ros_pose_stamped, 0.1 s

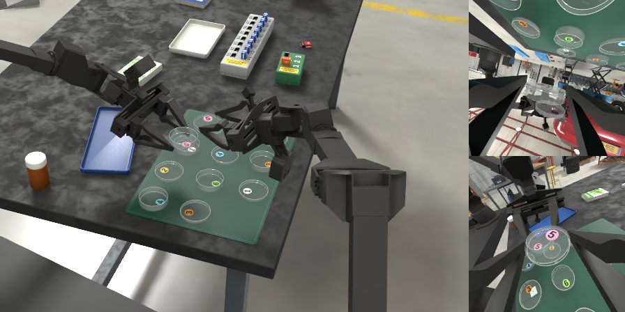R 501 -21 150, 0 92 -39, 100 -2 -5, 57. L 480 45 104, -4 -94 -34, 100 -4 -2, 54. Camera -355 -474 873, 70 33 -64, 46 -88 5
right_pose: {position: {x: 0.5006, y: -0.0210, z: 0.1502}, orientation: {x: -0.604, y: -0.575, z: -0.380, w: 0.401}}
right_gripper: {position: 0.0574}
left_pose: {position: {x: 0.4801, y: 0.0451, z: 0.1044}, orientation: {x: 0.584, y: 0.571, z: -0.421, w: 0.394}}
left_gripper: {position: 0.0539}

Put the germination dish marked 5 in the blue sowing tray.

right_pose: {position: {x: 0.4866, y: -0.0019, z: 0.1467}, orientation: {x: -0.591, y: -0.579, z: -0.393, w: 0.402}}
right_gripper: {position: 0.0552}
left_pose: {position: {x: 0.4838, y: 0.0408, z: 0.1073}, orientation: {x: 0.577, y: 0.573, z: -0.421, w: 0.401}}
left_gripper: {position: 0.0524}
